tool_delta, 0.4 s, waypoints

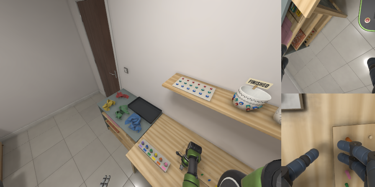R 356 973 225, 6 99 10, 63 -11 77, 30, tips 0 -24 146, 12 23 146, -12 22 147. L -217 833 43, 3 88 48, -4 48 -88, 126, tips 0 75 145, 12 -74 147, -12 -74 147. Base. Camera 1845, 0 65 76, 100 0 0

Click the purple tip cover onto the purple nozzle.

R429554534501498503499t500499500i500500500m500500500 L500500500 B500500500
